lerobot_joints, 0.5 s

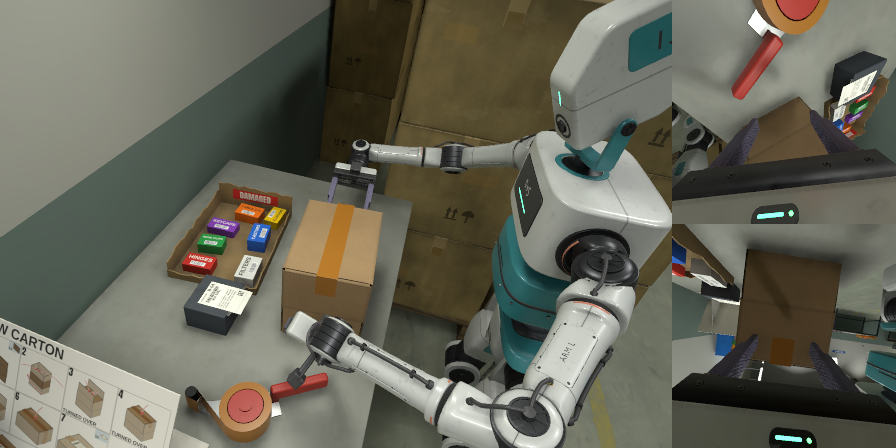R joints 49 34 -41 50 129 -89 -96, 543 -155 184, -6 97 -22, -100 -6 0, 95. L joints 70 65 -84 90 110 -51 -87, 532 265 124, 26 -54 -80, 93 -7 36, 95. Torso joints 399. Base. Camera 420 826 911, 12 -77 -62, -97 -23 10
{"right_j1.pos": 49.4, "right_j2.pos": 34.5, "right_j3.pos": -41.5, "right_j4.pos": 49.7, "right_j5.pos": 128.7, "right_j6.pos": -89.1, "right_j7.pos": -95.7, "right_grip.pos": 75, "left_j1.pos": 70.4, "left_j2.pos": 65.0, "left_j3.pos": -84.2, "left_j4.pos": 90.3, "left_j5.pos": 110.1, "left_j6.pos": -51.1, "left_j7.pos": -87.3, "left_grip.pos": 74, "t1.pos": 399.2, "forward.pos": 0.0, "left.pos": 0.0, "turn_left.pos": 0.0}

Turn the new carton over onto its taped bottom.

{"right_j1.pos": 49.1, "right_j2.pos": 34.0, "right_j3.pos": -43.1, "right_j4.pos": 50.1, "right_j5.pos": 124.6, "right_j6.pos": -86.9, "right_j7.pos": -96.0, "right_grip.pos": 75, "left_j1.pos": 57.0, "left_j2.pos": 56.9, "left_j3.pos": -72.8, "left_j4.pos": 67.6, "left_j5.pos": 146.3, "left_j6.pos": -67.8, "left_j7.pos": -104.9, "left_grip.pos": 74, "t1.pos": 399.1, "forward.pos": 0.0, "left.pos": 0.1, "turn_left.pos": 0.0}
